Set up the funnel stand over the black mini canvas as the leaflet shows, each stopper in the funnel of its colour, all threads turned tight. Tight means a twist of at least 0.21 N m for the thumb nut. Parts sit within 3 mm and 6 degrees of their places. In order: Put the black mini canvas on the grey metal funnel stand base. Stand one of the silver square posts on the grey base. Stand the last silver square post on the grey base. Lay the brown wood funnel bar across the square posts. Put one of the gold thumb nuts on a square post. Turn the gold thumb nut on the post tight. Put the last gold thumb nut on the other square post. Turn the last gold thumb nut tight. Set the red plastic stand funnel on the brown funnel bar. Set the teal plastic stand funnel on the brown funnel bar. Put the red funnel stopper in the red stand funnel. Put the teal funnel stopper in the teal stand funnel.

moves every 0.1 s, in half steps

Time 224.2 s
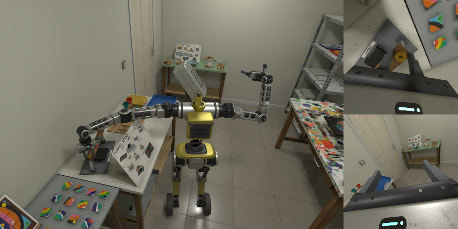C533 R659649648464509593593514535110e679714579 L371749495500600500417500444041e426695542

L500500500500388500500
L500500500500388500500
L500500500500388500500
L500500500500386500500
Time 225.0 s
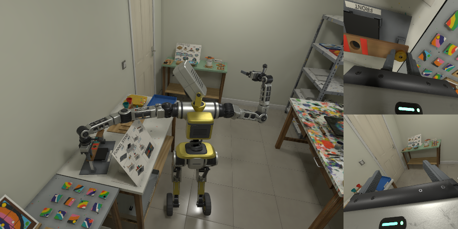C533 R659649648464509593593514535110e679714579 L371749495500600500493500400029e425695542

L500500500500612500500
L500500500500614500500
L500500500500614500500
L500500502500612500500
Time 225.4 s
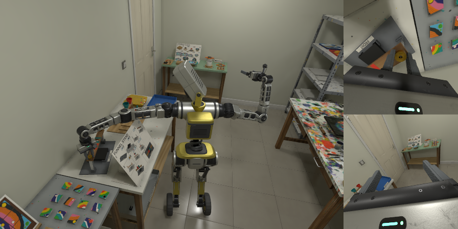C533 R659649648464509593593514535110e679714579 L371749494500600500421500438029e425695542

L500500502502612498500
L500500502502612498500
L502500500502612500500
L502500500500612500500
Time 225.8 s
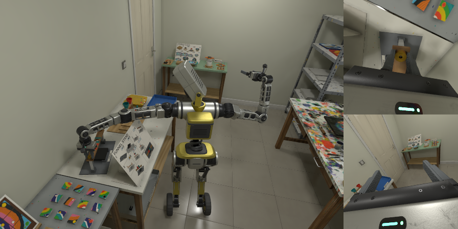C533 R659649648464509593593514535110e679714579 L371749495500600500401500517029e426695542

L502500500500614500500
L502500500500614498500
L502500500500612498500
L502500500500612500500
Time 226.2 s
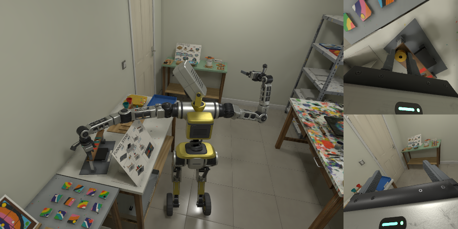C533 R659649648464509593593514535110e679714579 L371749495500600500447500585029e426695542

L502500500500612500500
L500500500500612498500
L500500500500612498500
L502500500500612500500
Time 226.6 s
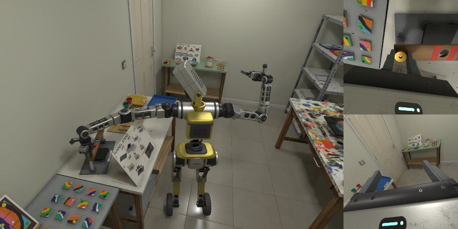C533 R659649648464509593593514535110e679714579 L371749495500600500517500599029e426695542

L502500500500612500500
L502500500502614500500
L502500500502614500500
L502500498502612500500
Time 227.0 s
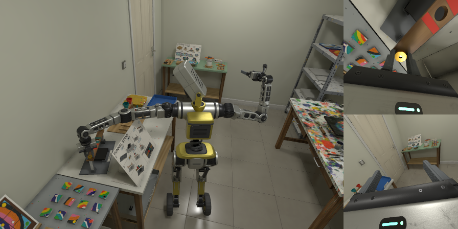C533 R659649648464509593593514535110e679714579 L371749495500600500590500544029e425695543

L502500498500612498500
L502500498500612500500
L502500498500596500511
L502500498500520500500
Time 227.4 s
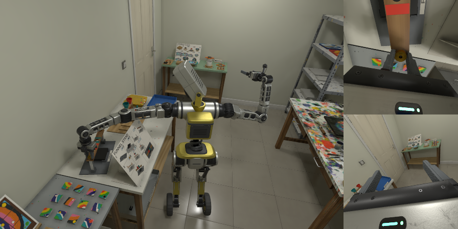C533 R659649648464509593593514535110e679714579 L371749495500600500597500475040e425695542

L502498498500436498500
L498500500500396500500
L498500500500388500500
L500500502500388500500
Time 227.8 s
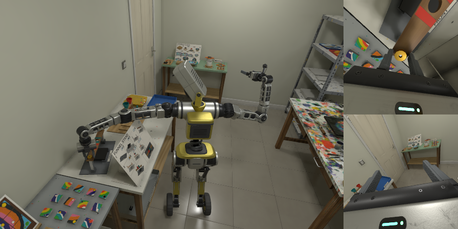C533 R659649648464509593593514535110e679714579 L371749495500600500588500548040e426695542

L500500500500388500500
L500500500500388500500
L500500500500388500500
L500500500500388500500
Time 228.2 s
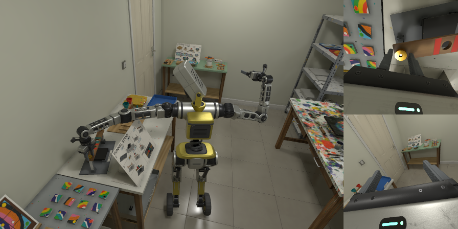C533 R659649648464509593593514535110e679714579 L371749495500600500534500594040e426695542

L500500500500388500500
L500500500500388498500
L500500500500388498500
L500500500498386500500
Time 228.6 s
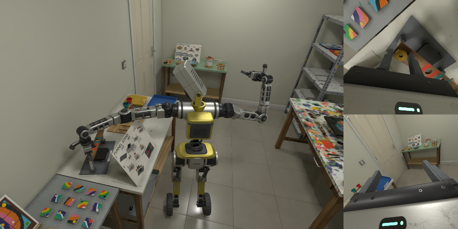C533 R659649648464509593593514535110e679714579 L371749495501600500444500583040e426695542

L500500500498386500500
L498500500500388500500
L500500500500388500500
L500500500500388500500
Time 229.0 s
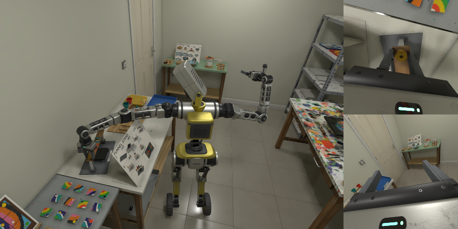C533 R659649648464509593593514535110e679714579 L371749495500600500401500513040e426695542

L500500502500396500500
L500500500500434500500
L500500500500476500500
hold
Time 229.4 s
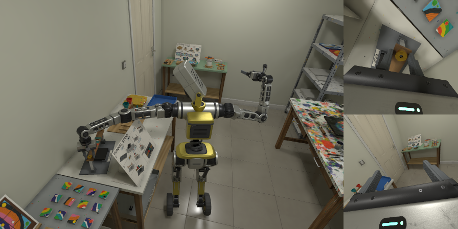C533 R659649648464509593593514535110e679714579 L371749495500600500404500474040e425695542

hold
L500500500500454500500
L500500500500408500500
L500500500500390500500
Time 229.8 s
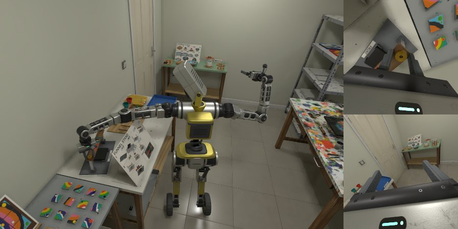C533 R659649648464509593593514535110e679714579 L371749495500600500417500444040e425695542

L500500500500388500500
L500500500500388500500
L500500500500388500500
L500500500500388500500
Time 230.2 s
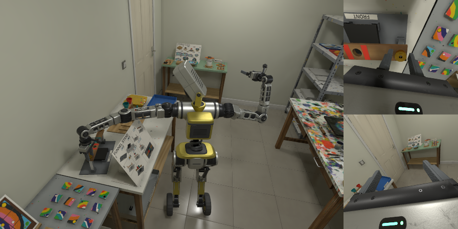C533 R659649648464509593593514535110e679714579 L371749495500600500486500401040e425695542

L500500500500402500480
L500500500500480500500
L500500500500564500500
L500500500500604500500
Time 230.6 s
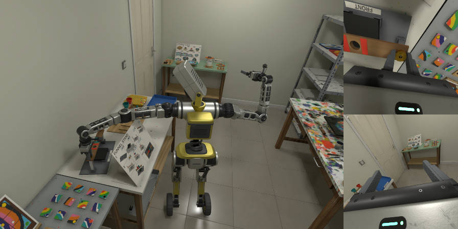C533 R659649648464509593593514535110e679714579 L371749495500600500493500400028e425695542

L500500500500612500492
L500500500500612500500
L500500500500612500500
L500500500500614498500
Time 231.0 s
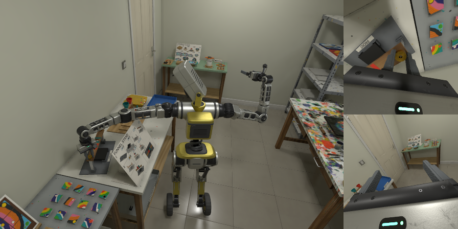C533 R659649648464509593593514535110e679714579 L371749494500600500421500438027e425695542

L500500502500614498500
L502500502502612500500
L502500502502612500500
L502500502500612498500
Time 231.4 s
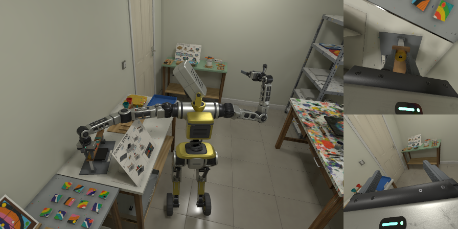C533 R659649648464509593593514535110e679714579 L371749495499600500401499517027e425695542

L502500502500612498500
L502500500502612498500
L502500500502612498500
L502500500500614500500
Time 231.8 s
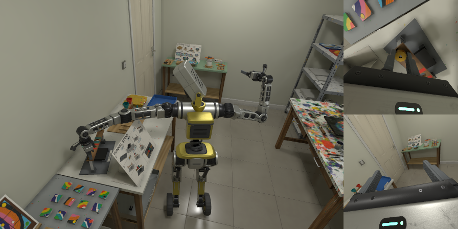C533 R659649648464509593593514535110e679714579 L371749495500600500447500585027e426695542

L502500500500612500500
L502500500500612498500
L502500500500612498500
L502500500500612500500
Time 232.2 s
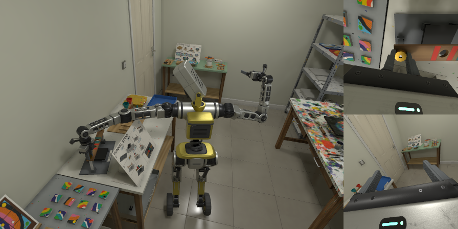C533 R659649648464509593593514535110e679714579 L371749495500600500527500596027e426695542

L502500500500614500500
L502500500500614500500
L502500500500612498500
L502500498502612498500
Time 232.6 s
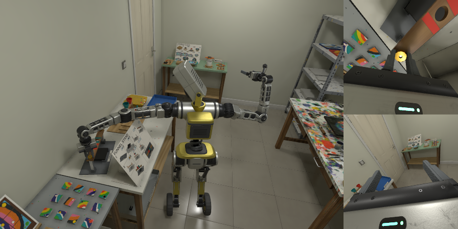C533 R659649648464509593593514535110e679714579 L371749495500600500584500554027e425695543

L502500498502612498500
L502500498500612500500
L502500498500598500513
L502500498500520500500
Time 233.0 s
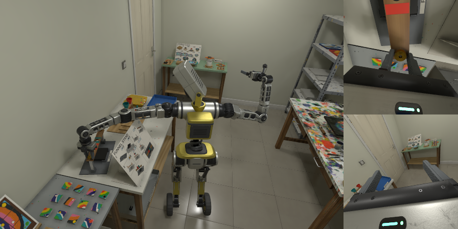C533 R659649648464509593593514535110e679714579 L371749495500600500597500475041e426695542

L502500500500436500500
L498500502500396500500
L498500502500388500500
L500500500500388500500
